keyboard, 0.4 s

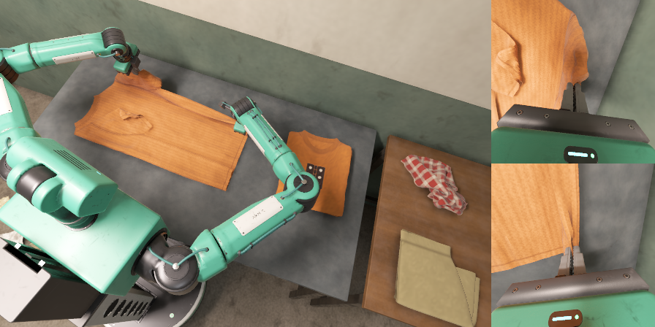R 87 1111 693, 9 96 27, 30 -28 91, 4. L -364 1026 879, 8 97 24, 32 -26 91, 3. Base. Camera 1175, 7 90 42, 100 -8 0

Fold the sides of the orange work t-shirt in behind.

R> a6 r1 s20 i6 l2 x3 L> a16 s50 i5 l2 x2
